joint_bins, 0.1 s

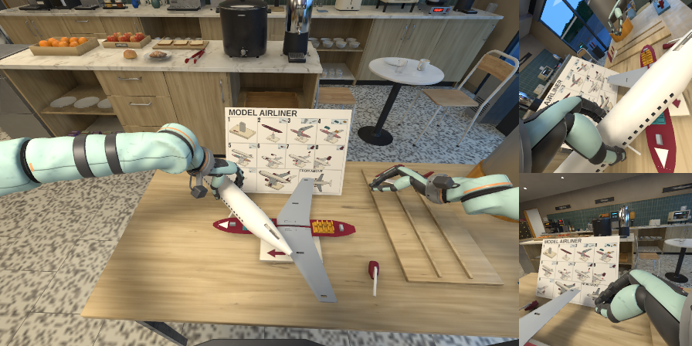R joints 73 92 -100 108 28 10 116, 481 -300 202, 9 76 -65, 99 -12 0, 0, tips 12 35 104, 18 42 105, 4 41 105. L joints 78 57 -76 111 84 -57 43, 472 79 201, 0 3 -100, -65 76 2, 48, tips 12 -8 105, 18 -68 105, 3 -69 105. Torso joints 320. Base. Head 0 42. Camera 106 -1 632, 70 0 -71, 0 -100 0

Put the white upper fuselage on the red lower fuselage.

142 130 120 139 126 120 136 0 128 128 128 128 128 128 128 128 128 136 116 125 130 121 110 166 105 128 128 128 128 128 128 128 128 128 128 128 128 128 128 128
